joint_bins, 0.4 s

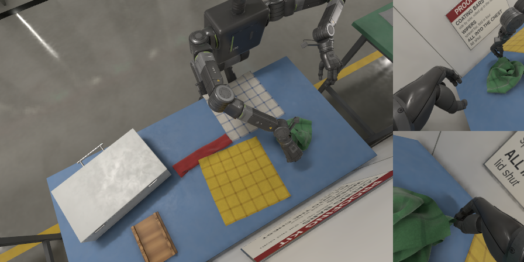R joints 93 15 -112 60 71 -39 48, 683 -66 889, 8 1 -100, 97 24 8, 0, tips 15 45 124, 22 50 126, 5 45 124, -10 43 56, -22 42 51. L joints 113 76 -106 134 44 -50 63, 465 235 1063, 41 -10 -91, -88 23 -42, 44, tips 15 -18 125, 23 -77 126, 6 -76 125, -10 -40 66, -21 -39 59. Torso joints 289. Base. Camera 760 -576 2019, -36 13 -92, 48 88 -6

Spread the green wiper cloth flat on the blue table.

134 131 131 136 127 123 131 0 128 128 128 128 128 128 128 128 128 128 128 128 128 128 128 128 129 128 128 128 129 127 118 128 128 128 128 128 128 128 128 128 128 128 128 128 128 128 128 128 128 128
